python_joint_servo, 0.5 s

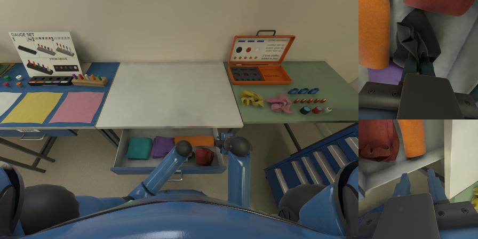R joints 1 -17 141 1 -95 -91, 401 -218 840, 48 0 -88, 88 0 48, 36. L joints -44 -2 107 -8 -97 -48, 371 -21 714, 20 0 -98, -98 0 -20, 12. Torso joints 585. Base. Head 0 56. Camera 101 0 1499, 56 0 -83, 0 -100 0
right.servo_j([0.015, -0.299, 2.456, 0.011, -1.656, -1.586])
right.gripper.move(0.036)
left.servo_j([-0.765, -0.032, 1.868, -0.139, -1.687, -0.836])
left.gripper.move(0.012)
torso.move(0.585)
base.move(0.000, 0.000, 0.000)
head.move(-0.001, 0.978)

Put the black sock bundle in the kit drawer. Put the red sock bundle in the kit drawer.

left.servo_j([-0.737, -0.005, 1.825, -0.072, -1.742, -0.852])
left.gripper.move(0.008)
head.move(-0.003, 0.978)
